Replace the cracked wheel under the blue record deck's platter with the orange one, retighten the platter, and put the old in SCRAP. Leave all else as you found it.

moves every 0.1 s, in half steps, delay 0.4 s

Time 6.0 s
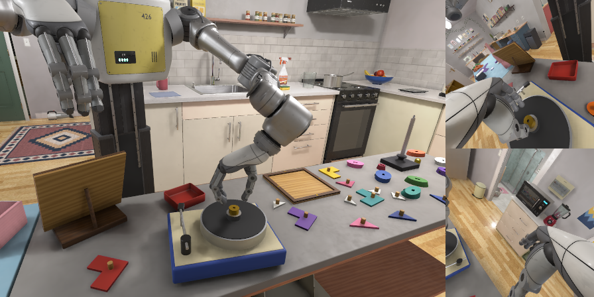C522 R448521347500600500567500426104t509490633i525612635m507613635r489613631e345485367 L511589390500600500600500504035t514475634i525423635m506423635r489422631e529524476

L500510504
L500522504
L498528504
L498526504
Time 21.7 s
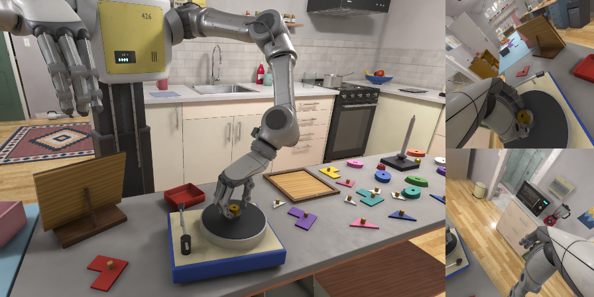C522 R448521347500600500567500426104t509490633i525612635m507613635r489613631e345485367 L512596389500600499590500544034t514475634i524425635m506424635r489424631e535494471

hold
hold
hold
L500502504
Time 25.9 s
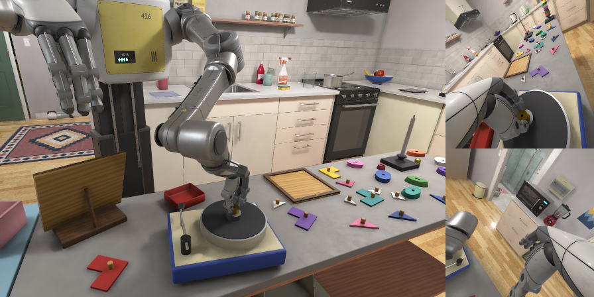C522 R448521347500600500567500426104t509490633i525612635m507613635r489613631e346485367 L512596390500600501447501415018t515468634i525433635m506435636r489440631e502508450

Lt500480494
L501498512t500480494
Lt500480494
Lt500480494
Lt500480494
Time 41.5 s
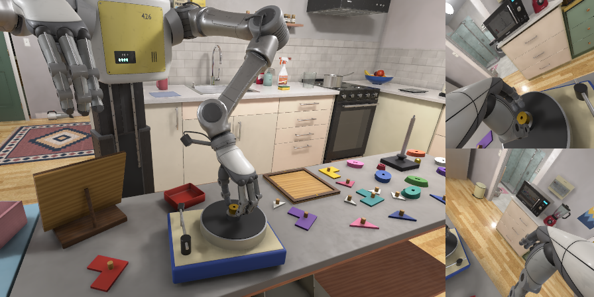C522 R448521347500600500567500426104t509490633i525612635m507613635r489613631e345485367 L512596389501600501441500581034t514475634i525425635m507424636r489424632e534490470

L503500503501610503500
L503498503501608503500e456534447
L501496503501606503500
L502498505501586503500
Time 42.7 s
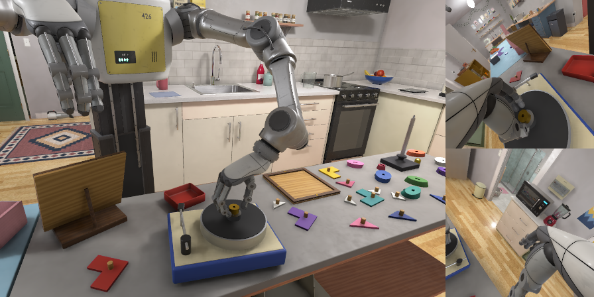C522 R448521347500600500567500426104t509490633i525612635m507613635r489613631e345485367 L512596389500600500594500533034t514474634i525425635m507424636r489424632e533497469

Li500505500
L500500509500496500500t501496500i500505500m500506500r500506500
Lt500501500i500505500m500506500r500506500
L499502506500496500500i500505500m500506500r500506500
L499502506500492500500i500501500m500506500r500506500
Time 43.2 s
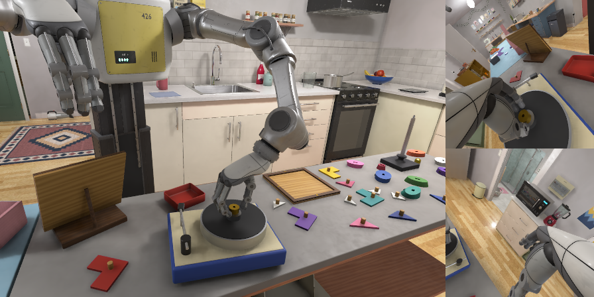C522 R448521347500600500567500426104t509490633i525612635m507613635r489613631e345485367 L512596389500600500594500533030t515472634i525427635m507426636r489427632e533497469

L499500506500474500500m500506500r500506500
L502500505500450500500t500495499i499504499m500502499
L502502505500422500500t501487497i499508498m500503498
L502502505498400499500t502480495i498512497m499505497
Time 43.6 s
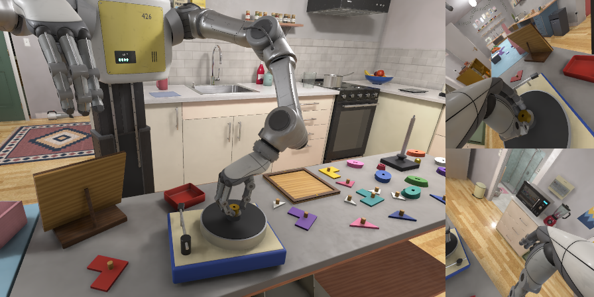C522 R448521347500600500567500426104t509490633i525612635m507613635r489613631e345485367 L512596389500600500594500535023t515471634i525431636m507433636r489433632e533497469

L500500504498390499500t502479494i498512496m499506497
L498500504497388501500t502479494i498512496m499507497r500501500
L498500504498390499500t502479494i499513496
L497500503500390500500t502479494i499512496m500505498
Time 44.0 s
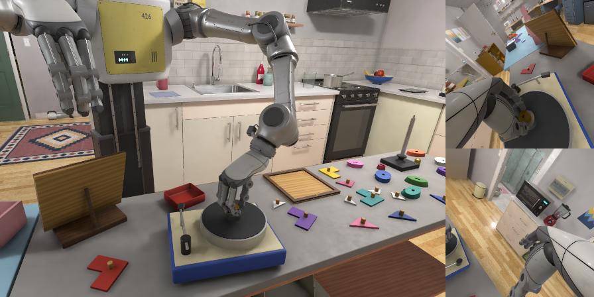C522 R448521347500600500567500426104t509490633i525612635m507613635r489613631e345485367 L512596389500600501575500566020t515471634i525433636m507436636r489440632e539493475

L497500503500388500500t502478494e446502436
L497500503501388498500t502478493e434510428
L497500503501390498500t502478493e425518424
L496500500501390498500t501478493
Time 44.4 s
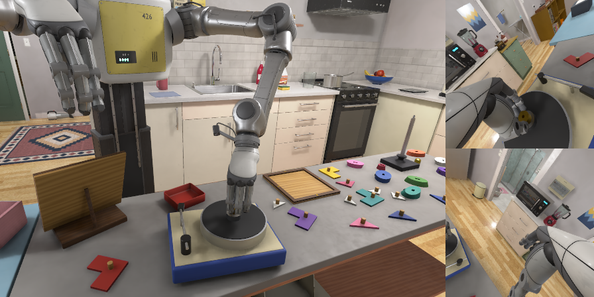C522 R449521347500600500567500426104t509490633i525612635m507613635r489613631e345485367 L512596389500600500501500600018t515470634i525434635m506437635r489441632e541487478

L496500500501390498500t501478493e418540434
L497500501501390498500t501478493
L496500498502390496500t501478494
L497500501501388498500t501478494e406568446
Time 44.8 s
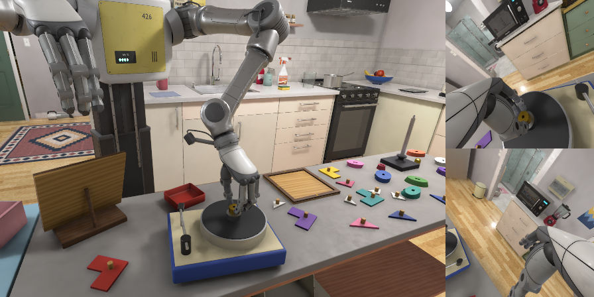C522 R448521347500600500567500426104t509490633i525612635m507613635r489613631e345485367 L513596389499600500434499575018t515471634i525435635m506438635r489441632e532486467

L497500501501388498500t501479494
L497500501501392498500t501479494
L499500502500412500500t500480494
L499500506500438500500t500481494i498513495m500508497
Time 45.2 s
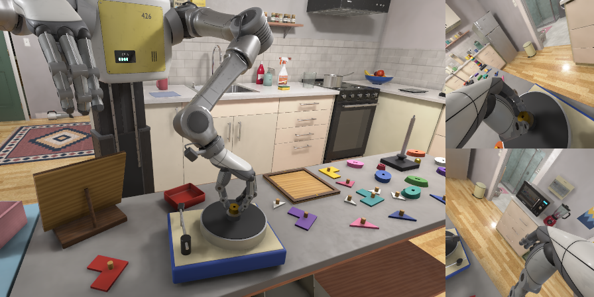C522 R448521347500600500567500426104t509490633i525612635m507613635r489613631e346485367 L513595390499600499400499501018t515470634i525435635m506437635r489441632e519494457

L500496509500466500500t500482495i497514495e432546484
L501494507t500482495i497515495
L501494507498498499500t500483495
Lt500482494m501508497
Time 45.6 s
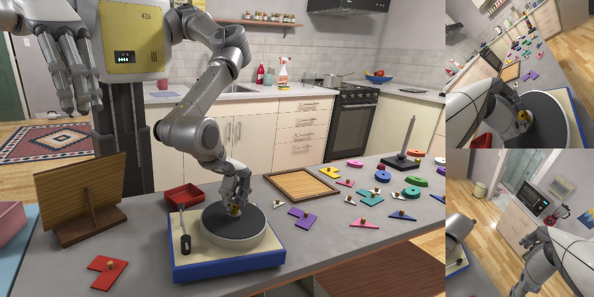C522 R448521347500600500567500426104t509490633i525612635m507613635r489613631e346485367 L512595390500600501435500424018t516468634i526433636m506434636r489441632e505505451

Lt499482494
Lt501485495m500508497r500502500
Rt500501500i500499500m500498500r500498500 L498496508t501485495
Rt501505501i500495501m500495500r500495500 L498490508t501485495
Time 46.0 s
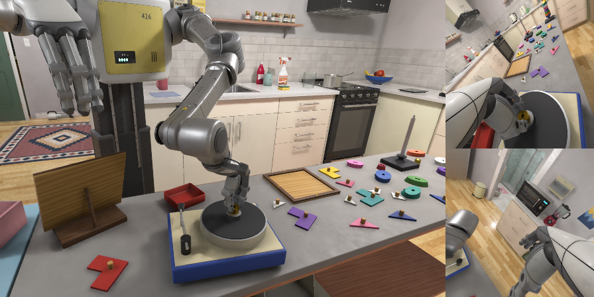C522 R448521347500600500567500426104t509490633i525612635m507613635r489613631e346485367 L512595390499600501447501415018t516468634i525433636m506435636r489441632e503508451

R502502505t501508501i500492501m500492500r500492500 L499480506498504499500t501485494
R510508511500498500500t502510500i500490500m500490500r500490500 L499468506498518499500t501484494
R521516521500494500500t502510500i500490500m500489500r500489500 L500462509499538502500t501484495
R536528532498490499500t502510500i500491499m500489500r500489500 L508466521499560502500t501483495i499509497
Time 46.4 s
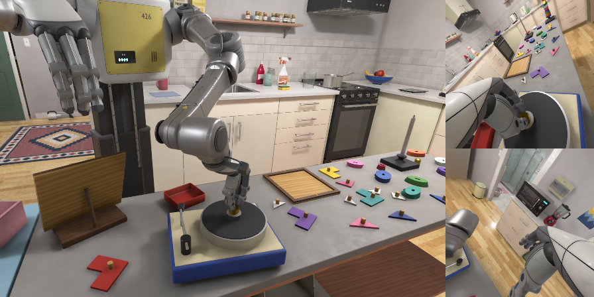C522 R448521347500600500567500426104t509490633i525612635m507612635r489613631e346485367 L512594390500600501447501415011t516463633i524437635m506436636r489442632e503508451

R551542539498488499500t502510500i500491500m500489500r500489500 L515472540498578499500t501483495e559452525
R561554545500484500500t502510500i500490500m500489500r500489500 L521484560500590500500t501483494
R567560551500482500500t502511500i500489500m500489500r500490500 L526496578500598500500t501483494
R571562552500482500500t500508500i500495500m500498500r500495500 L527504585500602500500t501483494e583464573
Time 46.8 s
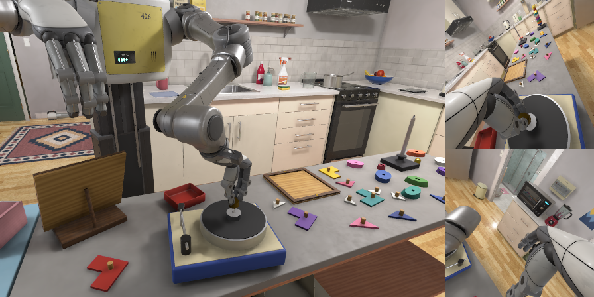C522 R450523348500600500568500427083t511501634i525600636m506601635r489601631e347486366 L512588389500600500435500424010t516465633i524439634m506438635r489443632e510502452

R571562552500482500500t500499500i500500499m500499500r500499500 L526504587502602501500t501483494e576464579
R571564552500482500500t500499500i500499500m500498500r500498500 L526504587502602501500t501483494e573466591
R571564552500482500500t499500500i500499500m500499500 L527504585500602500500t501483494e570472602
R568564553498482499500t501518498i499490499m500496499 L527506585501602503500t501483494e569492624
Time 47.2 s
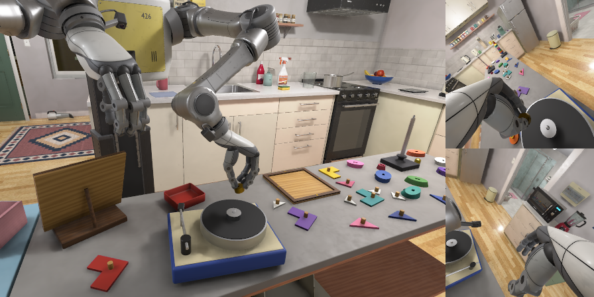C522 R463535357500600500576500435058t513513634i525588636m506587635r489588631e358495364 L516585401501600499402501481010t516464634i525439635m506438635r489443632e530489465

R568562553499482497500t500501500i500499500m500499500 L529506586501602503500t501483494e563504641
R571564552501482498500t500502500i500498500m500498500 L530508589499602502500t501483494e552512651
R569562551500482500500t499493501i501503501 L532506588499602502500t501483494e532504636
R567564551498482499500 L531512585499602502500t501483494e517498607
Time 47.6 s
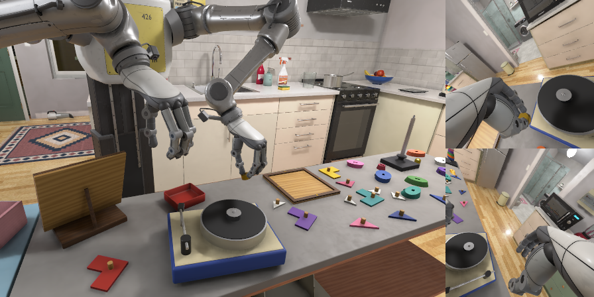C522 R477547366499600500584501445055t513515634i525586635m506585635r489585631e373506364 L521585417501600500412501548010t516464634i525439635m506438635r489443632e548480488

R568564549499482497500 L530520582499600502500t501483494
R564568547501480498500 L527542570501580503500t501483494
R558574542500480500500 L523568550501558503500t501483494
R541574530499484497500 L516588527502532501500t501483494
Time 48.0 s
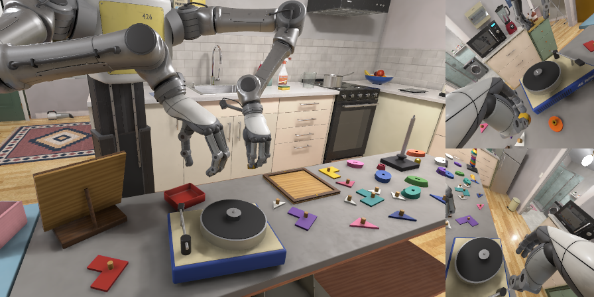C522 R494563378499600500591501459047t514520634i525583635m506583635r489584631e388515367 L527586437501600500481500598010t516464634i525439635m506438635r489443632e560480522

R523570517499486497500e514542526 L508598510500512500500t501483494
R507556510501490498500e504532520 L501590503t501483494
R500536504501494498500e504510506 L498576504500498500500t501483494
R498518504e504500500 L498554504t501483494
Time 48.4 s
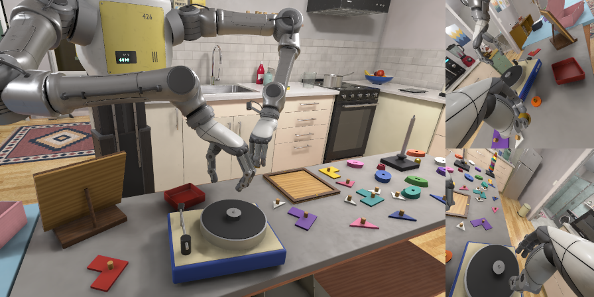C522 R509578388499600500596501473049t513518634i525583636m506583635r489584631e401524373 L532595451500600499542500591010t516464634i525439635m506438635r489443632e561486538

L501534503t501483494
R498500504 L501522503t501483494
L501518503t501483494
L498518504t501483494
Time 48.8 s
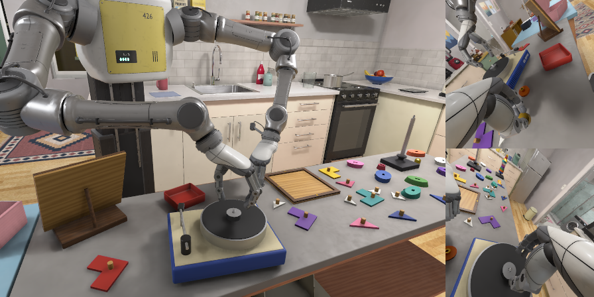C522 R512591390500600500598500481049t513518634i525583636m506583635r489584631e403529376 L533614453500600500547500588010t516464634i525439635m506438635r489443632e559504537

L499516502t501483494
L501512503t501484494
Lt501484495
Lt501484495
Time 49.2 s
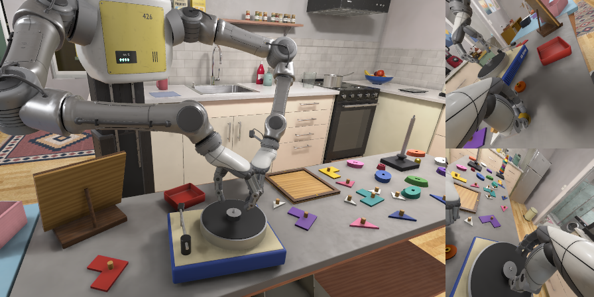C522 R512591390500600500598500481049t513518634i525583636m506583635r489584631e403529376 L533620453500600500546500589010t516464634i525439635m506438635r489443632e558510537

Lt501484495
Lt501484495
Lt501484495
R500500504 Lt501484495
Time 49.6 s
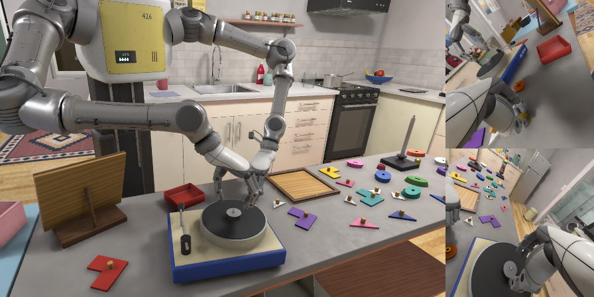C522 R512591390501600500598499481049t513518634i525583636m506583635r489584631e403529376 L533621452501600500546500589010t516464633i525439635m506438635r489443632e558510537

R501500507 Lt501484495
Lt501484495
Lt501484495
Lt501484495
Lt501484495
L501500503500500500500t501484495
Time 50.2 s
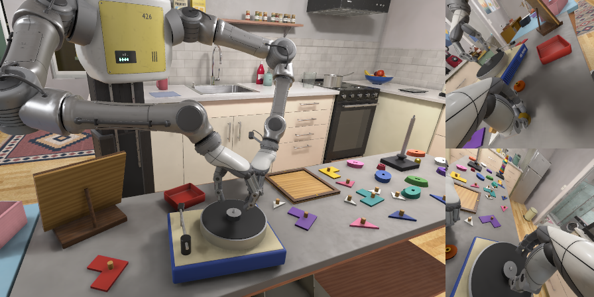C522 R512591390501600500598499481049t513518634i525583636m506583635r489584631e403529376 L533621452501600500546499589010t516464633i525439635m506438635r489443632e558510537

Lt501484495
Lt501483495
Lt501483495
L498500504t501483494
Lt501483494
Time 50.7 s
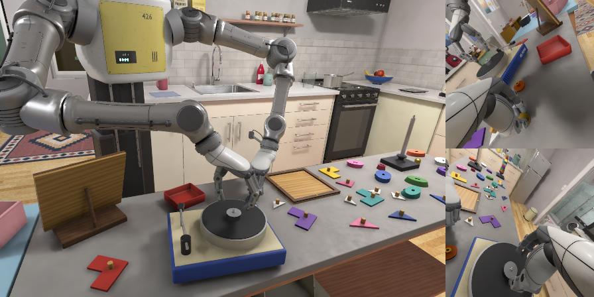C522 R512591390500600500598500481049t513518634i525583636m506583635r489584631e403529376 L533620452501600501546499589010t516464634i525439635m506438635r489443632e558510536

Lt501483494
L501500503t501484494
Lt501484494
R497504505 L500504504t501486495i499507497m500504498r500498500
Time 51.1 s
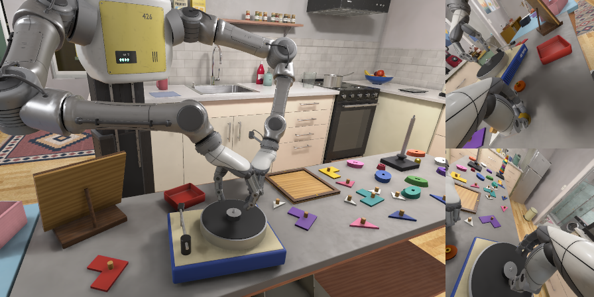C522 R512591390500600500598500481049t513518634i525583636m506583635r489584631e403529376 L533620452501600501546499589010t516464634i525439635m506438635r489443632e558510536

R497514505 L499510506t500496498i500497500m501496500r500490500
R499524506 L499512506497498501500t498510500i501485501m500490500r500481500
R500530504 Lt497516501i501482501m500484500r500478500
R500530504e510500502 Lt497519502i500483500m500484500r500485500
R500522504e510490498 Lt497518502i499492500m500490500r500492500
R499514502e507494499 L498500504
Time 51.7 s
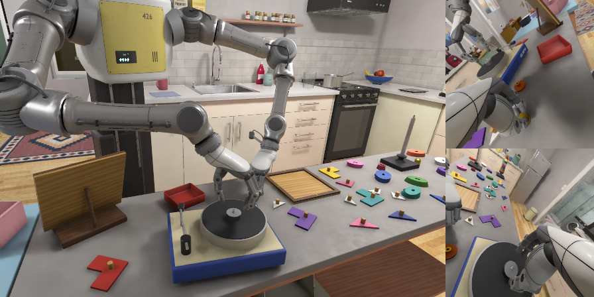C522 R512592390500600500598500481049t513518634i525583636m506583635r489584631e403529376 L533621452501600500546499589010t516464633i525438635m506437635r489440632e558510536

R498512504 L498482504500502500500t500501500
R497506505 L498464504t501496500
R497502505 L499446502
L501442503
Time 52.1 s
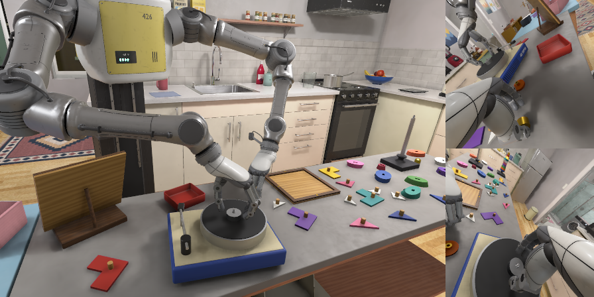C522 R512598391500600500598500481049t513518634i525583636m506583635r489584631e404530376 L533622453500600500545500589046t513481634i525418635m506419635r489419632e557512538

L501454503
L500474504
L500490504
hold
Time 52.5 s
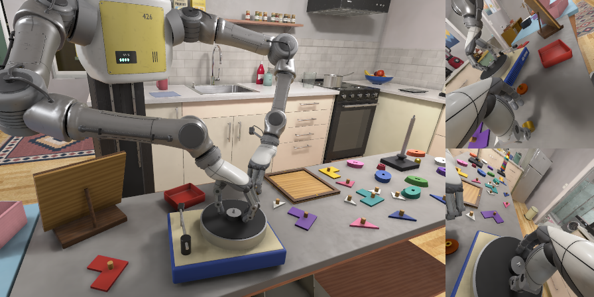C522 R512600390500600500598500481049t513518634i525583636m506583635r489584631e404530376 L533614452501600500546500589046t513481634i525419636m506419635r489418632e559504538

hold
L498502504
hold
hold
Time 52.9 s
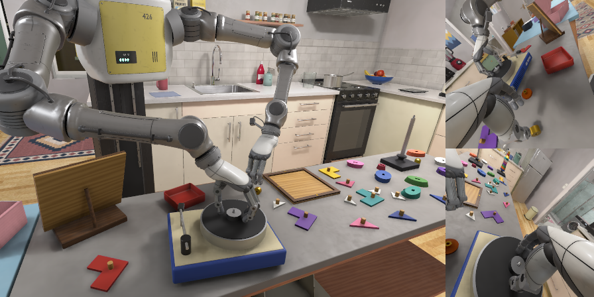C522 R512600390500600500598500481049t513518634i525583636m506583635r489584631e404530377 L533607452501600500546500589045t514480634i525419636m506419635r489418632e560498538

R497500505
L498502504
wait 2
R500500504499498502500t500503500i500498500m500499500r500499500
Rt501506500i500494500m500495500r500495500
Rt501506500
Rt501506500i500494500m500495500r500495500
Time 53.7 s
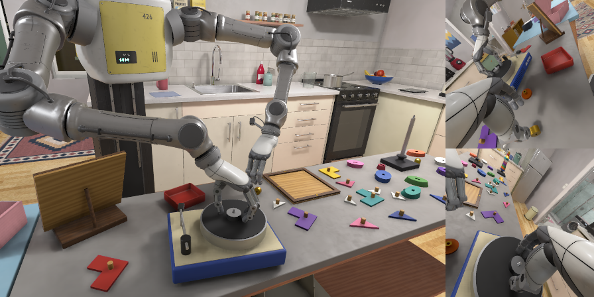C522 R512600390500600500598500481049t513518634i525583636m506583635r489584631e404530376 L533607453500600500546500589045t514480634i525419636m506419635r489418632e560498538

Rt501505500i500494500m500495500r500495500
Rt501505500i500494500m500495500r500495500
Rt500500499i500494500m500495500r500495500
Rt501507498i499495498m500498499r500494500
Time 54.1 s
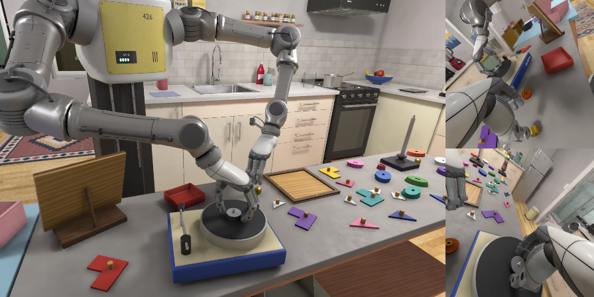C522 R512600390500600500598500482039t514523634i525578636m506579635r489580631e405529376 L533607453500600500546500589045t514480634i525419636m506419635r489418632e560498538

Rt502523494i498488496m500495498r500495500
Rt504537487i498482493m500492496
Rt505540485i498479493m500490497
Rt504538485i497477493m500488496r500499500
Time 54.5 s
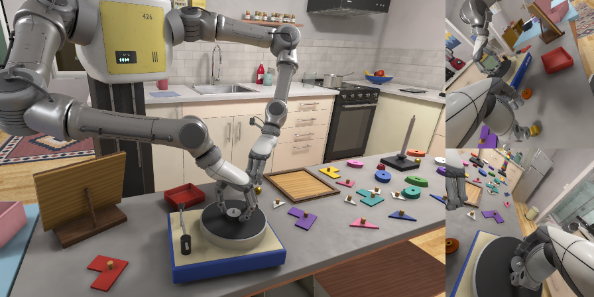C522 R512600390500600500598500482033t514525634i525573636m506575636r489574631e405529376 L533607453500600500546500589045t514480634i525419636m506419635r489418632e560498538

Rt504537485
Rt504536485i497477492
Rt504537485i497477492
Rt504537485
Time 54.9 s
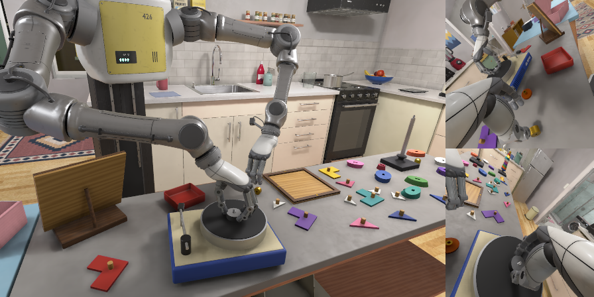C522 R512600390500600500598500482029t515529634i526573635m506575635r489569631e404529376 L533607452500600500546500589045t514480634i525419636m506419635r489418632e560498538

Rt504536485 L500502504t500501500i500499500m500501500
Rt504537485 Lt499507501i499491502m500510496r499506498
Rt504537485 Lt497518501i496480501m499526478r499522486
Rt504537485 Lt496525499i495475499m500533456r500538460
